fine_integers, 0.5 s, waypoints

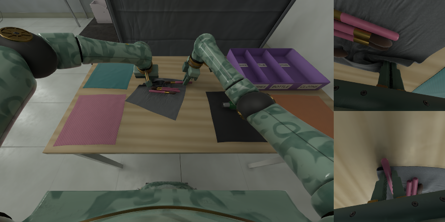R 660 -101 27, 9 22 -97, -100 0 -9, 12. L 668 95 24, 34 0 -94, 0 100 0, 3. Base. Head 0 57. Camera 187 0 464, 54 0 -84, 0 -100 0
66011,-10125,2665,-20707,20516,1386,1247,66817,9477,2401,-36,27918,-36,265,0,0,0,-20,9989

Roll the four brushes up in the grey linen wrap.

65377,-10511,6109,-20603,20598,1350,818,67911,9897,6625,-142,28829,97,326,-1,1,-3,-49,9983
